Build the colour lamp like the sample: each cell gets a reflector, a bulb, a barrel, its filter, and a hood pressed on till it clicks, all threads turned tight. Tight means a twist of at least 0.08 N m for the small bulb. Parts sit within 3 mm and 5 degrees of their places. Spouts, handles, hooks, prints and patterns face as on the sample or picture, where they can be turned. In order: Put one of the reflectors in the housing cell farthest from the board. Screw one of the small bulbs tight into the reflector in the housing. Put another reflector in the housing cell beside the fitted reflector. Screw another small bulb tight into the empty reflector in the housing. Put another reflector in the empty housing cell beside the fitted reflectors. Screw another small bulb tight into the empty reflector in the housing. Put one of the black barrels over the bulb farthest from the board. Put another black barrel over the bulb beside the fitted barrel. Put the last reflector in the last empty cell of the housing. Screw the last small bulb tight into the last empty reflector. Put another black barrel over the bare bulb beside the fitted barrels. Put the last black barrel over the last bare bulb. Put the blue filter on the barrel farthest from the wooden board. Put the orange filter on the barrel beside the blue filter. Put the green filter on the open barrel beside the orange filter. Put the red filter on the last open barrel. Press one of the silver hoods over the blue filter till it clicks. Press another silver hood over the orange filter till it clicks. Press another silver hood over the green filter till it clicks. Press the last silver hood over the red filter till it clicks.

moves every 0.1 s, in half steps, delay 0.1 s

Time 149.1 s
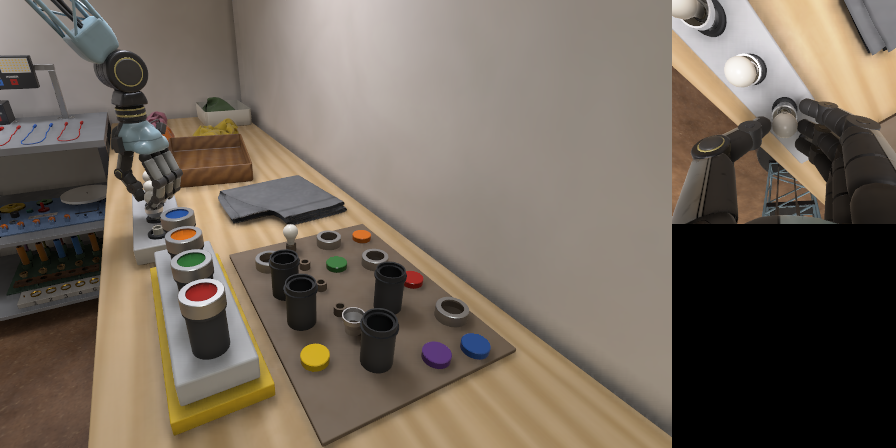C528 R394592455500600500597500475033t500471676i530527678m500528678r470527678e350431398

R498500500500518500500t500502499i500500499m500498499r500500499
R500500500500534500500t500505498i500499499m500496498r500499499
R502502500500562500500t500505498
R502500500500588500500t500506498i500497500m500495499r500497500
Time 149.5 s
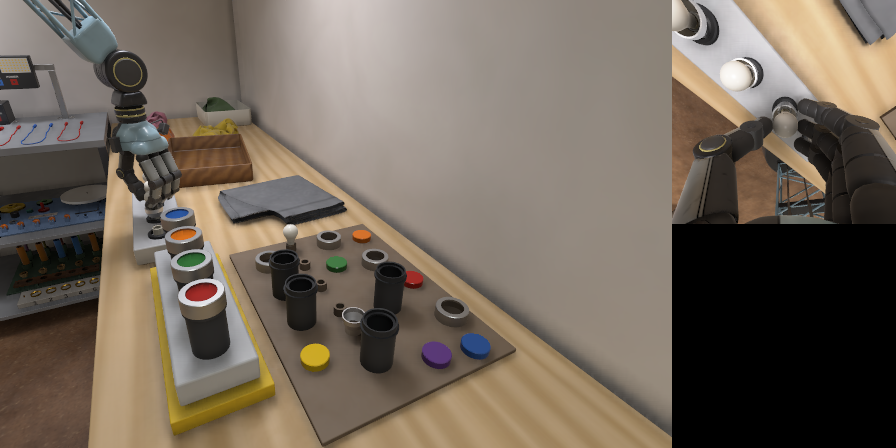C528 R394592455500600500592500462031t500473675i530526677m500528678r470526677e348432398

R500500500500600500500
R502500500500600500500
R502500498500598500500m500495499
R502500498500598500500t500506499i500499500r500499500
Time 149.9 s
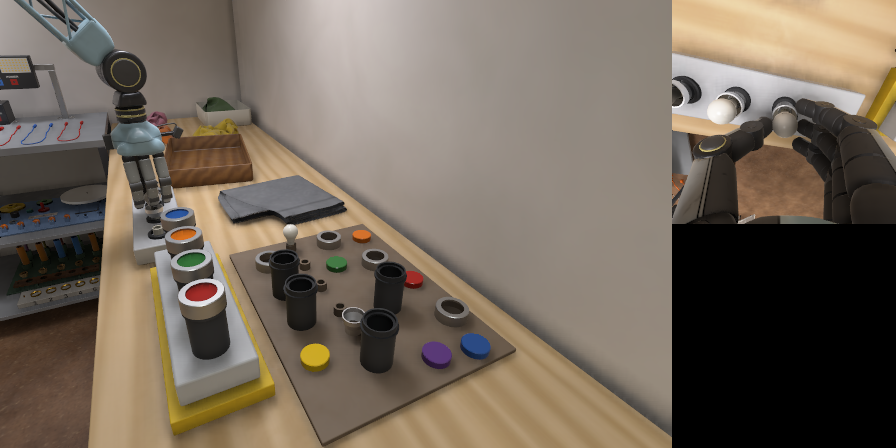C528 R394592455500600500550500413030t500473675i530523677m500527678r470524677e338437400

R503502496500596500500
R503500496500596500500t500507498
R503502496500594500500
R503502496500594500500
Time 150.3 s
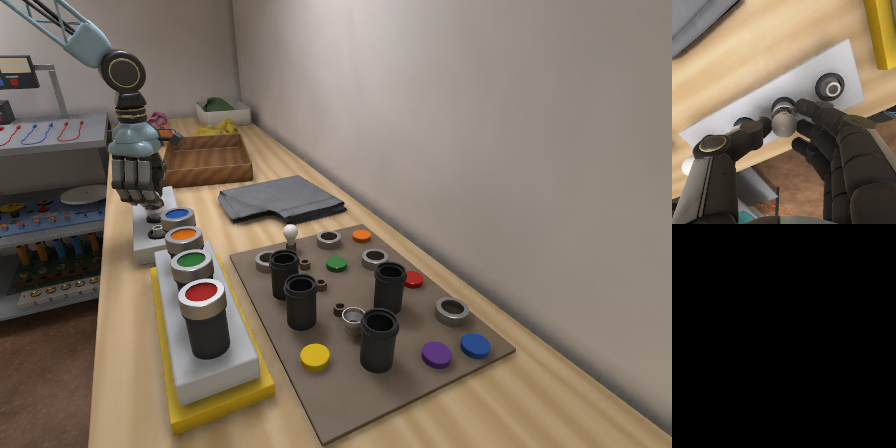C528 R394592455500600500483500402030t500472676i530522677m500526678r470523677e329444401

R503502494500592500500
R501502494500592500500
R501502494498592502500
R501502494498592502500e465538504
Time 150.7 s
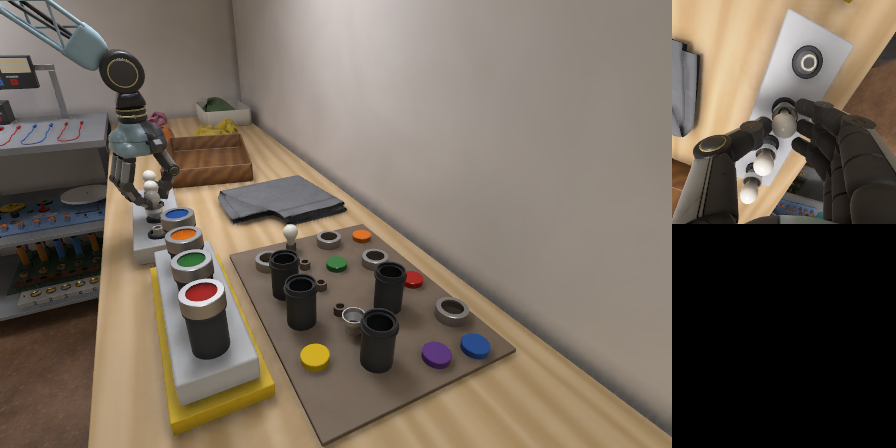C528 R394592455500600501425501433030t500473675i530522677m500526678r470523677e321450401

R501502494500590500500
R499502492500590500500
R499502494500590502500
R499502496500590502500
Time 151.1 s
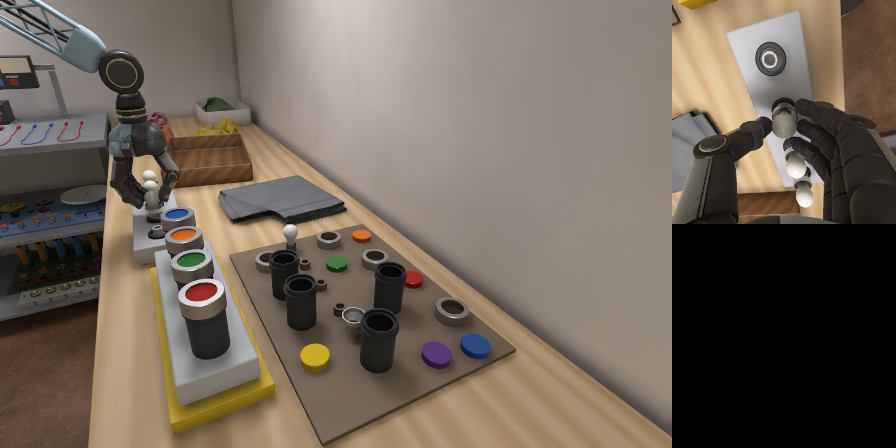C528 R394592455501600501400501492030t500473675i530522677m500527678r470523677e314457402

R497502495500588500500m500495499
R497502495500588500500
R499502496500588502500
R498502498500588502500
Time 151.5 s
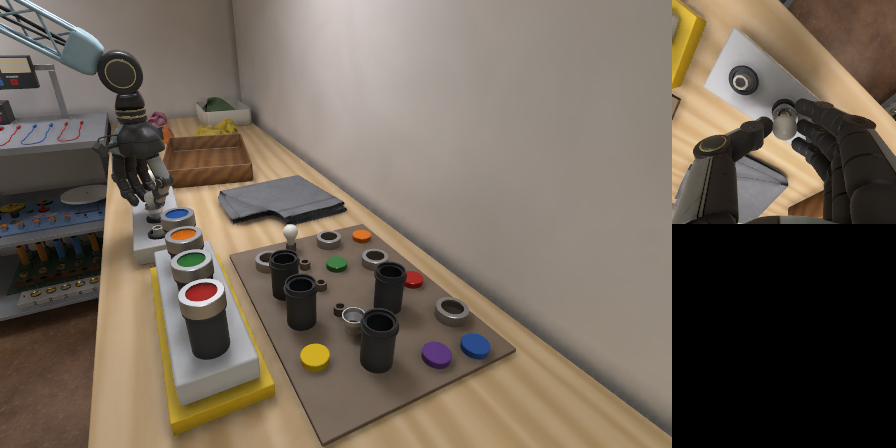C528 R394592455501600501415500553030t500473675i530522677m500527678r470523677e309463402

R498502498500586502500i500499500m500494499r500499500e479532502
R498502498500586500500m500493498
R498502498500588500500
R498500498500586502500
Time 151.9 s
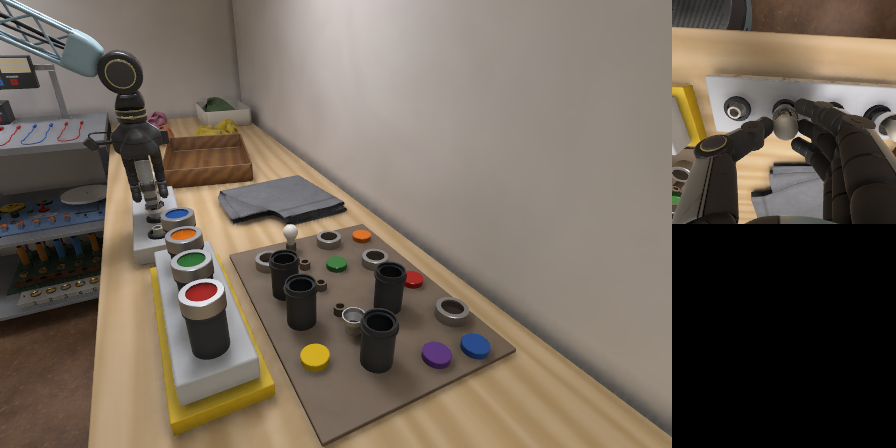C528 R394592455500600500462500593030t500475675i530522677m500528679r470522677e305469403

R498502498500560502500
R500500500500526500500t500505499m500491498
hold
Rt500503499m500492498
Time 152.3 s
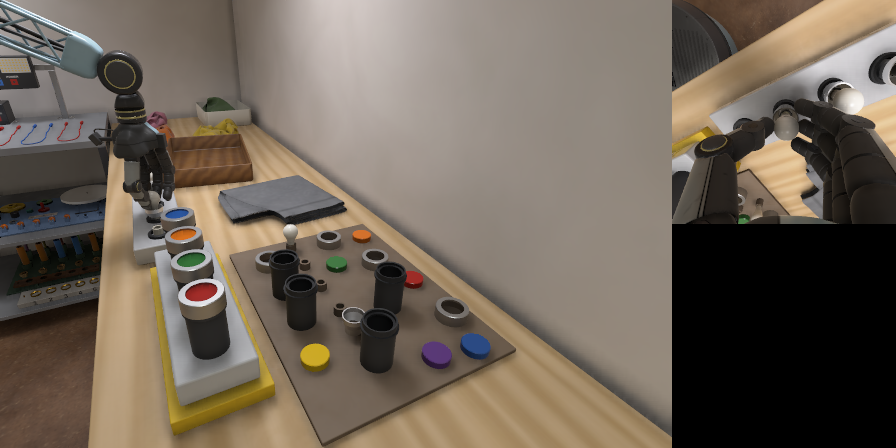C528 R394592454500600500504500600030t500475675i530521677m500528678r470522677e304472403

Rt500502500i500501501m500494499r500501501
Rt500501500i500501500m500497500r500501500
Rt500500499i500500499m500501500r500500499
Rt500499500i500500499r500500499
R500502500500498500500i500501500r500501500
R500500500500496500500t500499500i500502501m500501500r500502501
R500500500500492500500t500497500i500503501m500502500r500503501
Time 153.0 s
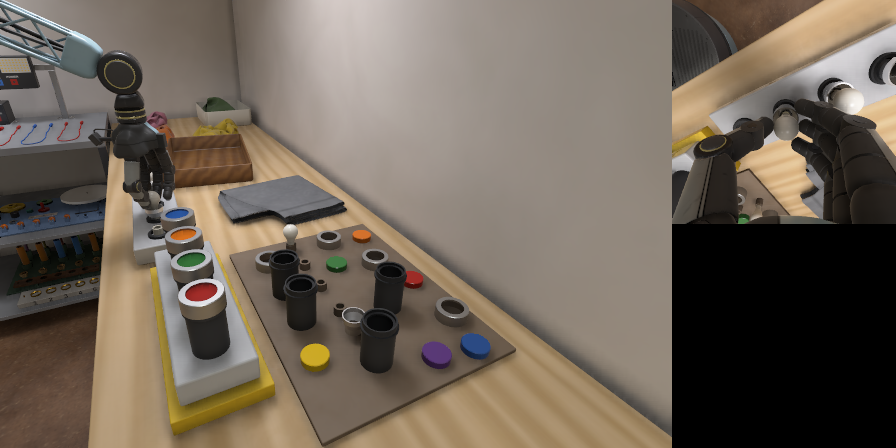C528 R394593454500600500503500600033t500474675i530522677m500530679r470523677e304472403

R500500500500482500500t500495500i500504500m500504500r500504500
R500500500500468500500i500505500m500503500r500504500
R500500500500446500500i500505500m500500499r500504500
R502500500500426500500t500498501m500498500r500504501
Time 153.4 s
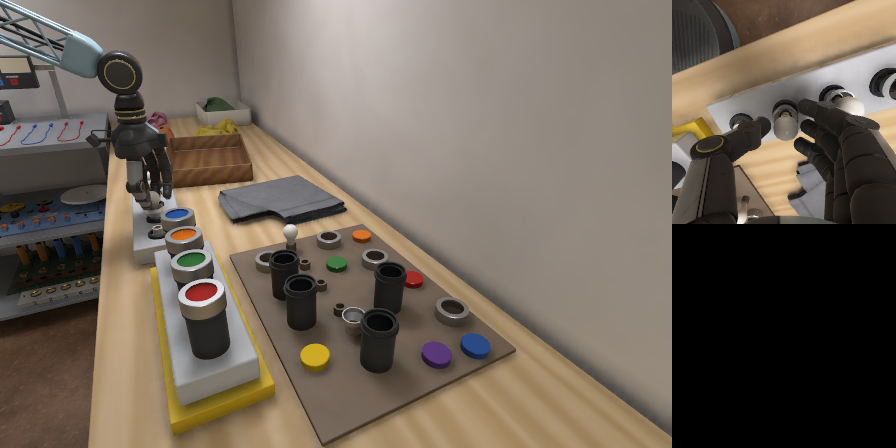C528 R394592455500600500486500599040t500470675i530527677m500533679r470527677e304471403

R502500500500414500500t500498501i500503501m500498500e514480501
R502498500500412500500m500498500
R500500500500410500500
R500500500500410498500
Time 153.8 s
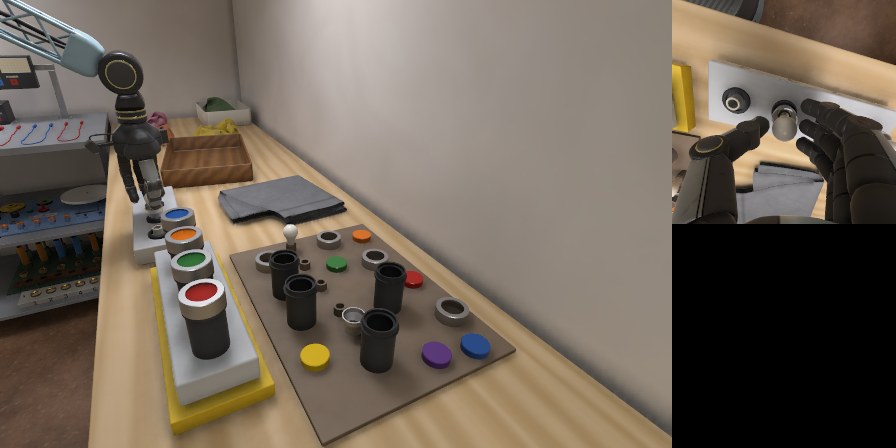C528 R394593455500600500432499574040t500468676i530530678m500531679r470530678e307467403

R500498500500410498500
R500498500498412500500
R502500500498412500500
R500500500500410500500
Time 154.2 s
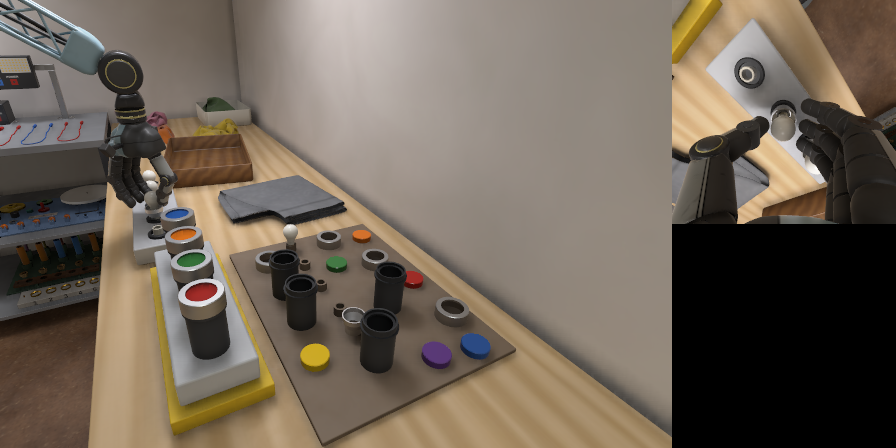C528 R394592455500600500402500519039t500468676i530530678m500531678r470530678e312461402

R498498500500410500500e521472498
R500498500500412500500
R502500500500410500500
R500500500500408500500
